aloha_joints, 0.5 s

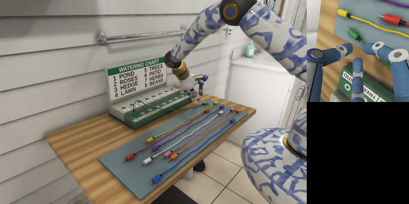R joints -24 47 -18 87 -26 62 -58, 557 -41 71, -8 -61 -79, 8 79 -61, 20, tips 0 -18 147, 15 9 146, -15 9 147. Torso joints 515. Base. Camera -53 631 446, 76 -50 -42, -56 -83 -1
[-0.423, 0.824, -0.315, 1.523, -0.447, 1.082, -1.016, 0.14, 0.000, -0.018, 0.147, 0.015, 0.009, 0.146, -0.015, 0.009, 0.147, 0.515, 0.000, 0.000, 0.000]

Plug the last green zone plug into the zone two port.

[-0.366, 0.849, -0.331, 1.581, -0.473, 0.970, -1.021, 0.14, 0.000, -0.018, 0.147, 0.016, 0.009, 0.147, -0.015, 0.009, 0.147, 0.515, 0.000, 0.000, 0.000]
